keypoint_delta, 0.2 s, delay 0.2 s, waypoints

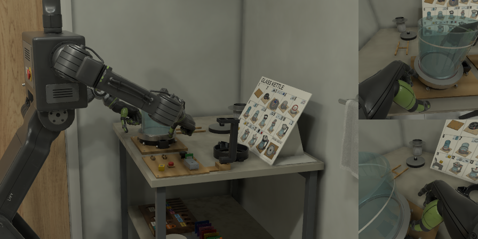R -2 570 2068, -31 82 49, 85 0 53, 43, tips 9 8 124, 15 89 126, 6 44 75, -10 40 66, -21 39 59. L -189 574 2153, 29 83 -48, -86 0 -51, 44, tips 15 -4 125, 13 -84 125, 6 -44 74, -10 -40 66, -21 -39 59. Base. Camera 623, 0 24 97, 100 0 0

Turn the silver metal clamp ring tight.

R426500463517500525539500503t512494500i500500500m500500500r500500500l500500501 L575500537460500498480500474t500499500i502492501r500501500l501500499 B500500500
